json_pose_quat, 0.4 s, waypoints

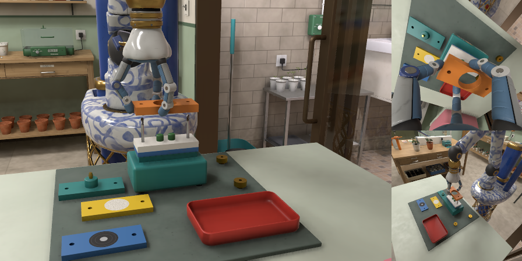R 453 -18 174, 0 1 -100, 1 100 1, 57, tips 0 -36 146, 31 18 146, -33 19 146. Base. Camera 1204 -159 365, -91 29 -30, 30 95 1
{"arm": {"position": [0.453, -0.018, 0.174], "rotation": [0.001, 0.003, 1.000, 0.003], "gripper": 0.057, "thumb": [0.000, -0.036, 0.146], "index": [0.031, 0.018, 0.146], "middle": [-0.033, 0.019, 0.146]}, "base": [0.000, 0.000, 0.000]}

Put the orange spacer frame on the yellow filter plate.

{"arm": {"position": [0.456, -0.021, 0.183], "rotation": [0.000, 0.003, 1.000, 0.003], "gripper": 0.043, "thumb": [0.000, -0.024, 0.143], "index": [0.014, 0.009, 0.140], "middle": [-0.016, 0.009, 0.141]}}
